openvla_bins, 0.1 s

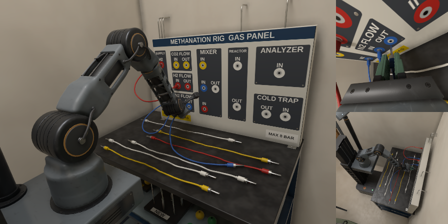R 77 -16 1070, 31 4 95, 66 71 -24, 14. Base. Camera 485, -10 -93 -35

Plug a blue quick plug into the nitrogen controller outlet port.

131 127 131 128 128 128 0 128 128 128
